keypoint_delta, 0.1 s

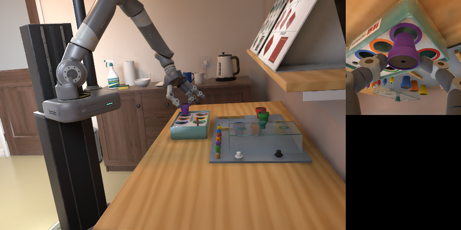R 26 307 1362, 28 87 -41, 80 3 60, 46, tips 0 -36 176, 30 110 168, 0 34 178, -30 110 169. Base. Camera 422, -2 26 97, 100 9 0

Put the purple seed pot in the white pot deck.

R501499500511501510487500492t500503499i500499500m500495499r500505496 B500500500
